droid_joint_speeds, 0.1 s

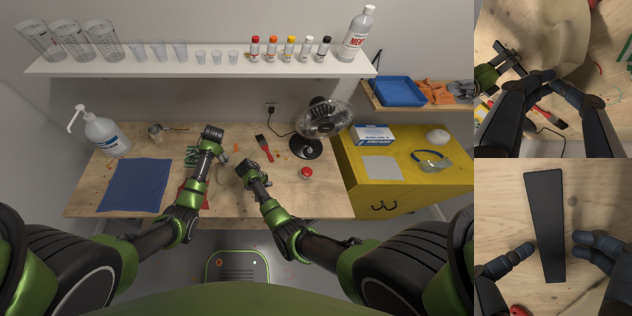R joints -24 12 67 -36 -96 -65, 487 -110 902, 0 0 -100, -1 100 0, 47, tips 0 -32 130, 12 32 131, -12 32 131. L joints -15 18 84 -15 -85 -118, 577 72 1039, -13 -31 -94, 68 66 -32, 0, tips 0 4 145, 12 -5 146, -12 -5 146. Torso joints 845. Base. Head 0 58. Camera 104 0 1836, 53 0 -85, 0 -100 0

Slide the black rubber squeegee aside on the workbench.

[0.00, 0.01, -0.05, 0.00, 0.03, 0.02, 0.63, 0.000, 0.000, 0.000, 0.000, 0.000, 0.000, 0.000, 0.000, 0.000, 0.00, 0.00, 0.00, 0.00, 0.00, 0.00, 1.00, 0.000, 0.000, 0.000, 0.000, 0.000, 0.000, 0.000, 0.000, 0.000, 0.000, 0.000, 0.000, 0.00, 0.00, 0.00]
